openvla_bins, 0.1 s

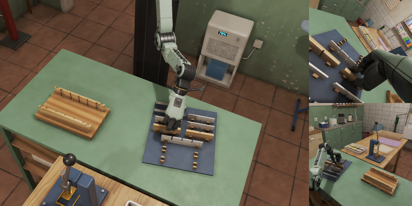R 78 97 1542, -27 58 76, -17 75 -64, 22, tips 19 35 149, 30 76 150, 8 77 150, -13 49 80. Base. Camera 1333, 7 -63 -77

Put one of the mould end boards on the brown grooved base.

128 132 133 128 128 128 50 128 128 128 128 128 128 128 128 128 128 128 128 128 128 128
